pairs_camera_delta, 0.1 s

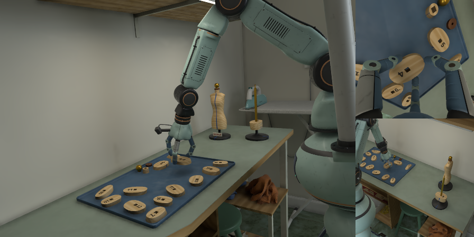R -2 149 1086, -12 92 37, 23 -34 91, 57, tips 0 -38 147, 27 15 145, -34 22 147. Base. Camera 419, -9 -98 -19

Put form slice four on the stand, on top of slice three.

position x=+28 y=-38 z=+19 rotation rx=-0.5 ry=-2.8 rz=-1.0 grip=-15 thumb thumb_x=+0 thumb_y=+7 thumb_z=-1 index index_x=+0 index_y=+0 index_z=+0 middle middle_x=+6 middle_y=-8 middle_z=-2 | base forward=+0 left=+0 turn_left=+0.0
